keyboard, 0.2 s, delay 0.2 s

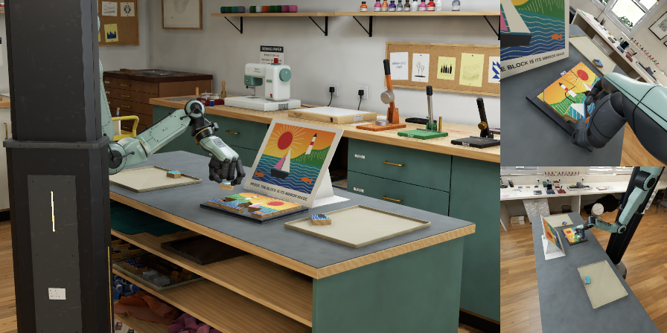R -78 530 2341, -1 100 2, 79 1 -61, 23, tips 23 27 129, 22 85 131, 8 54 76, -13 51 67. Base. Camera 599, 0 20 98, 100 0 0

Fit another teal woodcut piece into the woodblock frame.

> d17 f9 s29 e9 x15
